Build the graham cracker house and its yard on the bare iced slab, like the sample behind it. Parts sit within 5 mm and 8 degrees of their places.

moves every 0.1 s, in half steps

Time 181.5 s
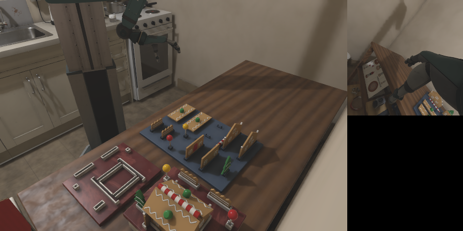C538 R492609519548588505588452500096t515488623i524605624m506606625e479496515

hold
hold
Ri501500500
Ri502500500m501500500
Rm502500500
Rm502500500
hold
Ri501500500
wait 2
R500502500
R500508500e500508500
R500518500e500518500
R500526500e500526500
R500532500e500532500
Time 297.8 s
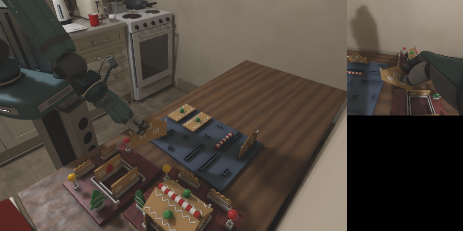C538 R476601371551583523548495412001t515540624i524556625m507556625e386492407

R422500468499514502500
R447500477499510502500
R473502486
hold
R499500497
hold
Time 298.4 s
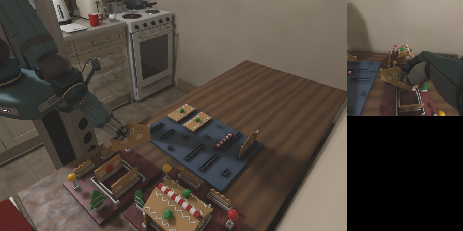C538 R467601367551583520543495410001t515540624i524556625m507556625e380490407

hold
hold
B499500497
B498500485
B496500469
R499500497 B493500453
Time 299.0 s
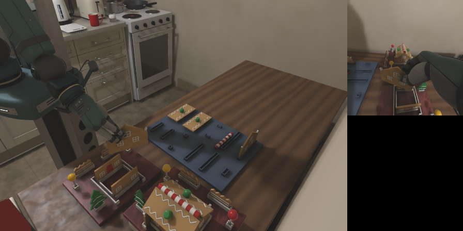C538 R465601364552584518540495408001t515540624i524556625m507556625e378490406

B491500442
R498500499 B490501434
B490501431
B490501433
B491501438
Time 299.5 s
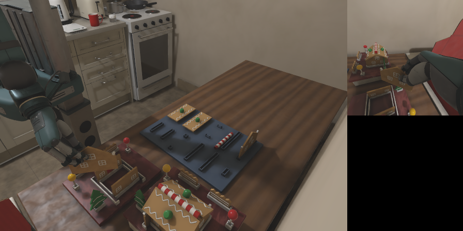C538 R446601344555584506517495402001t515540624i524556625m507556625e372490406

B492500446
B494500459
R500500500 B496500474
R501500503 B498500489
B496500499
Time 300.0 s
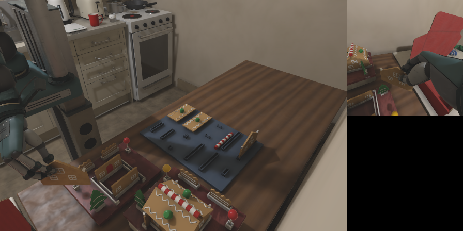C538 R432601334555584497501495400001t515540624i524556625m507556625e369490407

B491500501
R502498501 B484500501
B477500500
B470500500
B464500499
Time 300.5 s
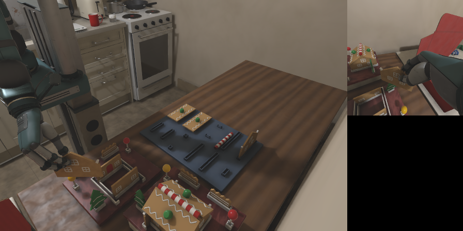C538 R439601342555583497502495400001t515540624i524556625m507556625e376490415

B458500499
B453500499
B448500500
B444500500
B440500500
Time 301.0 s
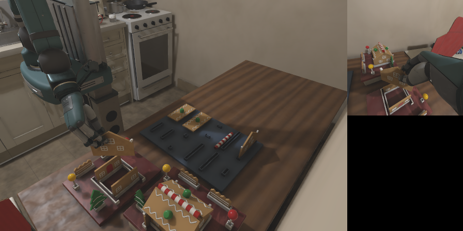C538 R457601361555583497502495400001t515540624i524556625m507556625e395490434

B436500499
B433500499
B431500500
B430500500
Rt501510497i498494498 B429500499
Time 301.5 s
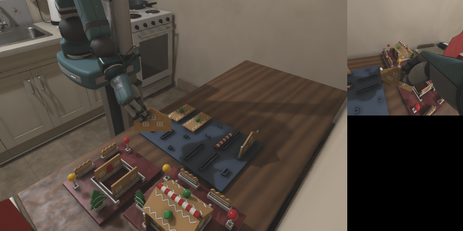C538 R483601388555584497501495400001t515540624i524556625m507556625e420490461

B429500499
B429500500
B430500500
B432500500
B434500500
